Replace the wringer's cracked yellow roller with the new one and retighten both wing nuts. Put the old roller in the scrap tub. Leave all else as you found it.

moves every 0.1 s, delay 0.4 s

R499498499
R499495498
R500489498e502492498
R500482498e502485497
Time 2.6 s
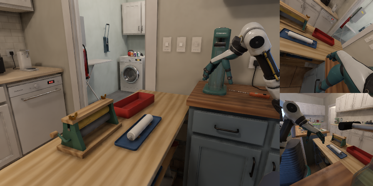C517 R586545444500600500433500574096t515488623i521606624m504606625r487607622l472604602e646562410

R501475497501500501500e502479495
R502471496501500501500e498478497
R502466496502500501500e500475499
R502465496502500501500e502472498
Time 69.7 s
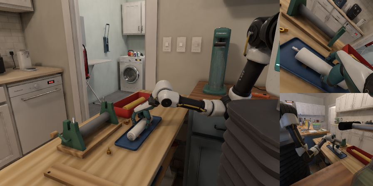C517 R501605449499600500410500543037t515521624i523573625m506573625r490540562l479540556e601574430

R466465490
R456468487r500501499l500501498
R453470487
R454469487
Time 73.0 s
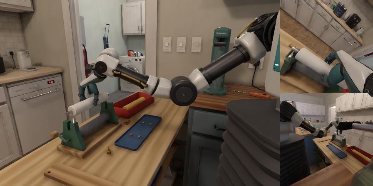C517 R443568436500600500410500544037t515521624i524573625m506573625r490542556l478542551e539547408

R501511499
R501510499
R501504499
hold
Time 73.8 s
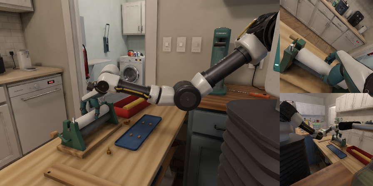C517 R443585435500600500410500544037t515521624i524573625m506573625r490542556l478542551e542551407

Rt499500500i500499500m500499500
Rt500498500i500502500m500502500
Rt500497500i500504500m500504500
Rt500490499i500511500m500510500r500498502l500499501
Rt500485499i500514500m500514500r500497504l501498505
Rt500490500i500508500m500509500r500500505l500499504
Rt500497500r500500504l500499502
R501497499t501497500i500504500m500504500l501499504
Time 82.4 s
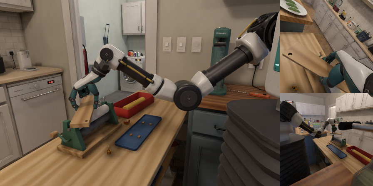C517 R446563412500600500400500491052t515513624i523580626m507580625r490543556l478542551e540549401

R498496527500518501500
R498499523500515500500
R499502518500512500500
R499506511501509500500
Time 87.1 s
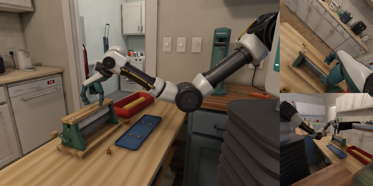C517 R451565426500600500404499526047t515516624i523579626m506578625r490540566l479539559e543552405

R516546478500489500500m500502500
R515543480500490500500m500501500
R514537482499491500500
R511530485499493500500
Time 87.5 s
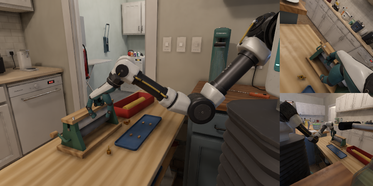C517 R460577414500600500400500504042t515519624i523576625m506575625r490540566l479539560e552561399

R508521489500495500500
R506514493500496500500
R504506496
hold
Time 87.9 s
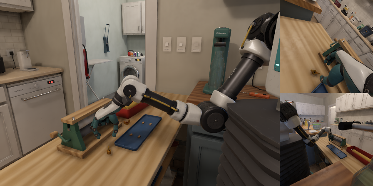C517 R465594406500600500400500490045t515517624i523576625m506576625r490540566l479539560e562568395

hold
hold
R501505499500498501500t500504500i500499500m500499500
R501511499500497501500t501516497i500493499m500493498r500500498l500500498
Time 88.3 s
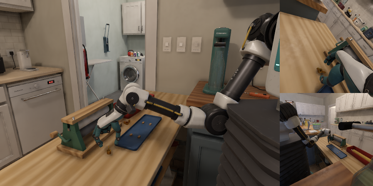C517 R467599404501600500401501486045t515517624i523576625m506576625r490540566l479539560e566570394

R501515500t500504500i500498500m500498500r500501500l500500499
R500513499501499500500t501515497i500492499m500492498r500500498l500500498
R501512499t500496501i500502501m500502501r500500501l500500501
R501509499t501506499i500497500m500497500r500500499l501500500
Rt499491502i500502501m500502502r500500501l500500501
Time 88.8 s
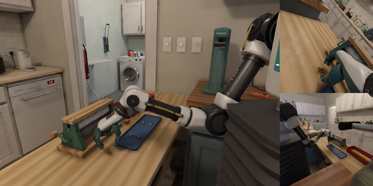C517 R467602404500600500401500483031t515526623i523572625m506572624r490540565l479539559e567570395

R501500499m500501501r500500501l500500501
hold
hold
hold
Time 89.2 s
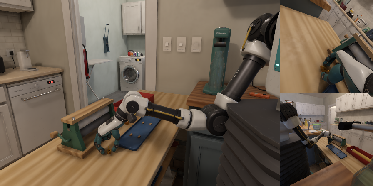C517 R467608404500600500402500483026t516529623i523570625m506570625r490540565l479539559e567571395

R500499500t501513500i500487500m500487500
R500500500
Rt500507499i500493499m500494499
R501499499t500506498i500496498m500497498r500500499l500500499
R501499499t501511497i499494498m499496498r500500497l501500497
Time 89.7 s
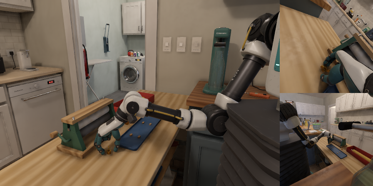C517 R467608404500600500402500483035t514522625i523572626m506572626r490540566l478539560e568571395

Rt502515496i499492498m499493498
Rr500500497l501501497
Rr500500497
Rt501512496r500500497l500500498
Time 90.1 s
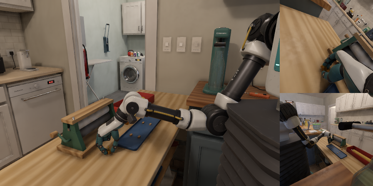C517 R467608404500600500402500483012t515533624i524560625m507561625r490540565l478539559e567571395

R501493499r500500497l500500498
R500483499l500500498
R494470499500501500500m500494497r500501497l500501498
R484459500500504500500
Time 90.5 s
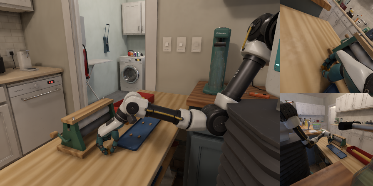C517 R467608404500600500402500483010t515535624i524560625m506559625r490540561l479540556e568571395

R475452500500506500500
R470450500500507500500t502512496r500501499l500501498
R468450500500508500500
R468450501500508500500
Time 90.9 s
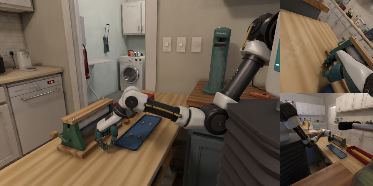C517 R465601404500600500401500484009t515535624i524559625m506559625r490541558l479540553e566570395

R468450501500508501500r499501499
R468454500500508501500
R468463500500508501500
R469476500500508500500
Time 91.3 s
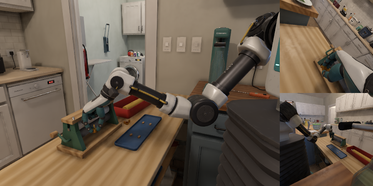C517 R455584404500600500400500493009t515535624i524559625m506559625r490542557l478541551e552561394

R478491500501506500500
R489503500
R498508499
hold
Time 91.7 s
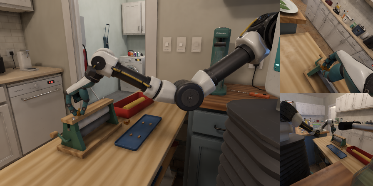C517 R440565405500600499400500505009t515535624i524559625m506559625r490542556l478542551e538547394

R502500499
hold
hold
R501499499t503511496i498492497r500501500
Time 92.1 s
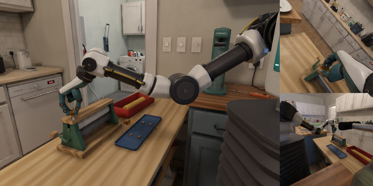C517 R435567406500600500400500509009t515535624i524559625m506559625r490542556l478542551e534541394

R501501498500501500500
R501503498
R501504498
R501504499
R501504499
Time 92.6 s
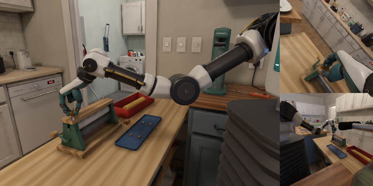C517 R435567405500600500400500509009t515535624i524559625m506559625r490543556l478542551e535541394

hold
R501498499
hold
hold
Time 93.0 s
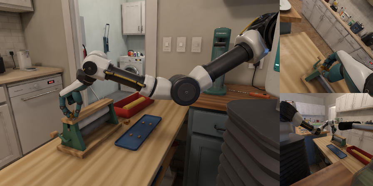C517 R435569405500600500400500510009t515535624i524559625m506559624r490543556l478542551e535542393

hold
Rt501513496i499495498
hold
Rt501511497i499495499m500496499
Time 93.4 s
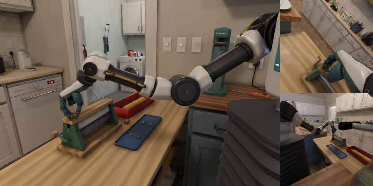C517 R435570405500600500401500510009t516534624i524558625m506558624r490543556l478542551e535542394

R501496499t501505499i499498500m500498500
R501497499t500499500i500501500m500501500
Rt500497500i500502499m500502499
R501497500t500495499i500504499m500504499
Rt500486500i501515500m500515500r500498503l500499503
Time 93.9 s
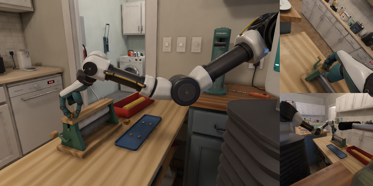C517 R435569405500600500400500510010t515534624i524558625m506558625r490543556l478542551e535542393

Rt500486500i500515501m500515501r500499503
Rt500491501r500498506l501498506
Rr500499505
Rt500499500r500500504l500500503
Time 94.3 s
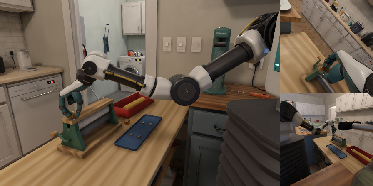C517 R435569405500600500400500510018t515529624i524562624m506562624r490543556l478542551e535542394

R499499497m501501500r500500502l500500502
R493499493r500500502
R485499489
R476498487l501500501
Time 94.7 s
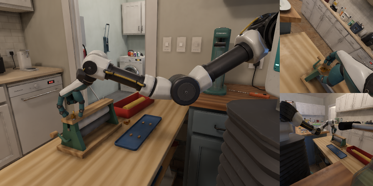C517 R435568405500600500400500510043t515518625i524576625m506576625r490541563l479539557e535541394

R473498490r500499501
R476498503
R484498517
R497498526
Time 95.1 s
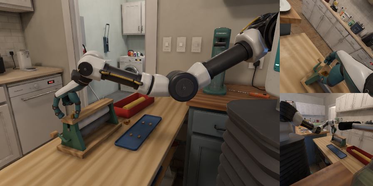C517 R432569403500600500400500510044t515517624i524576625m507576625r490541565l478539559e533538393

R510498525t498502500
R522499516t497502500
R528499505t496501500
R527500490t496498500
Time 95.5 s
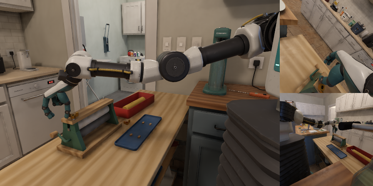C517 R421569405501600500400501510046t517516624i524576625m507576625r490540566l479539559e525522395

R519500478t497496500
R505500471t499495500
R491500474t501495501
R478499484t504496501
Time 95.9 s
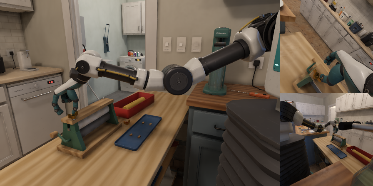C517 R429569411500600500401500510040t515522624i524576625m507576625r490540566l479539559e530534398

R474498497t506500501
R478497512t506503500
R489498522t504506500
R503498526t501507499
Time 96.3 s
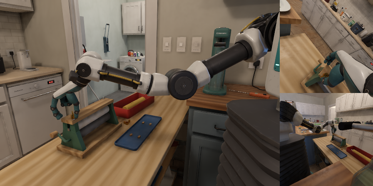C517 R429569402500600500400500510047t510514624i524576625m507576625r490540566l479539559e532536392

R515498522t498507499
R525499511
R529500498t495501500
R525501484t495497500
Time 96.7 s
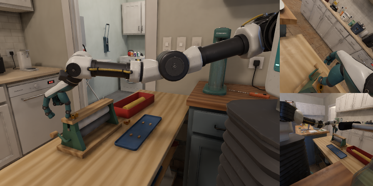C517 R422569406500600500400500510048t519514625i524576625m507577625r490540566l479539559e525521395

R515501475t496495501
R499500472t499493501
R486500475t502495501
R477499487t505498501
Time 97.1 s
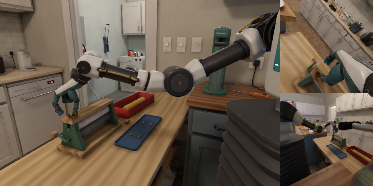C517 R430569410499600500401499510038t515524623i524576625m507576625r490540566l479539559e531535397

R476498500t507503500
R482498515t506505500
R493498524t503507500
R507499525t500507500
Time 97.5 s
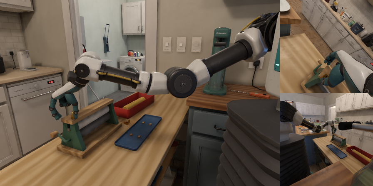C517 R428570402500600500400500510049t510512624i524576625m507576625r490540566l479539559e531535392

R519499520t498506499
R528500507t496503499
R529500494t495500500
R522501479t495496500
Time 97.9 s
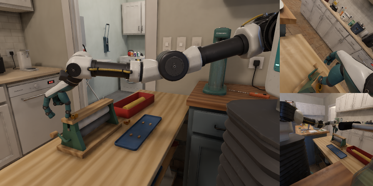C517 R422569407500600500401500510046t519515625i524576625m507577625r490540566l479539559e525521396

R510501472t497494501
R495500472t501493501
R483499478
R477499491t506499500
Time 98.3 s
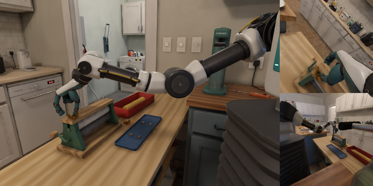C517 R430569410499600500401499510038t515524624i524576625m507576625r490540566l479539559e531536397

R476499504t506503500
R485498518t504505500
R496498525t502507500
R509499524t500507500
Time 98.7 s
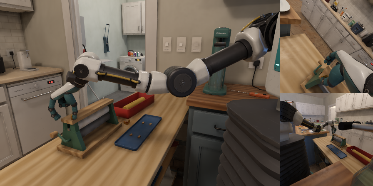C517 R427570401500600500400500510049t511512624i524576625m507577625r490540566l479539559e531534392

R520499518t497505499
R527500505
R528500492t495499500
R521500479t496496500
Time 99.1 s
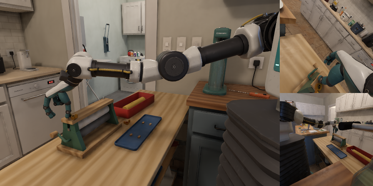C517 R422570408500600500401500510045t520516625i524576625m507577625r490540566l479539559e525521396

R510500472t497494501
R495500473t501493501
R482500478
R476500491t506499500
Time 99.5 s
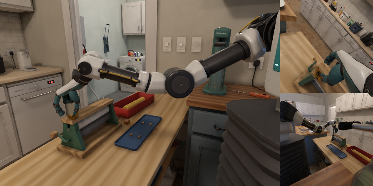C517 R430570409499600500401499510038t514524623i524576625m507576625r490540566l479539559e531536397

R476499504t506503500
R486498518t505506500
R498497526t502507500
R510499524t500507500
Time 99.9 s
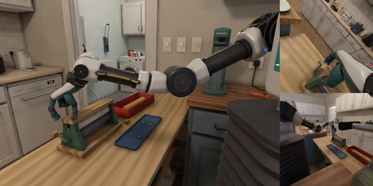C517 R427570401500600500400500510050t511512624i524576625m507577625r490540566l479539559e531534392

R520499516t497505500
R527500504t495502500
R528500491t494499500
R520501480t495496500
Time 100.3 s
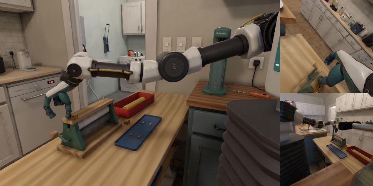C517 R422570408500600500401500510045t520516625i524576625m507577625r490540566l479539559e525522396

R507501473t498494500
R497500475t501493500
R496499483t504495500
Rt506499501
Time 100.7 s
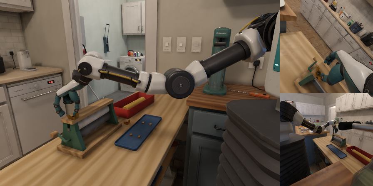C517 R430570410499600500401499510038t515524624i524576625m507577625r490540566l479539559e532537397

R501498497t506501501
Rt505503500
Rt505504500
R499498499t504504500
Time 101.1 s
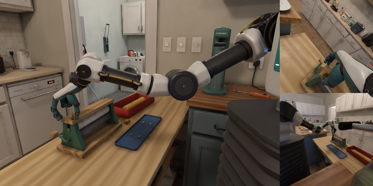C517 R430570402500600500400500510047t511514624i524576625m507577625r490540566l479539559e532537392

R497498499t503504500
R495498500t503505500
R495498499t502505500
R495498499t501505500
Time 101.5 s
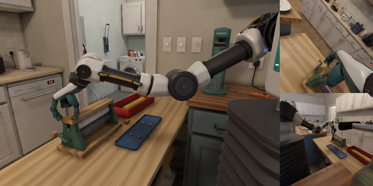C517 R430570402500600500400500510047t515514624i524576625m507577625r490540566l479539559e532537392

R495498498t500505500
R494498499
R495498500t500506499
R495498501
